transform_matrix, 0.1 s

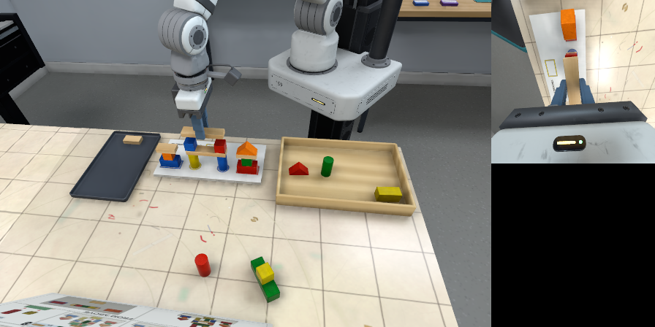R 552 51 135, 0 -1 -100, 79 61 -1, 24. Base. Camera 847 526 566, -47 -53 -71, -72 70 -4
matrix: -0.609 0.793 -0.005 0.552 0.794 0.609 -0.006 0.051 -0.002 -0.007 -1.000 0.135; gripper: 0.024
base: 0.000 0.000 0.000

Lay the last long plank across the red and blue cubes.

matrix: -0.608 0.794 -0.005 0.552 0.794 0.608 -0.006 0.051 -0.002 -0.007 -1.000 0.130; gripper: 0.000
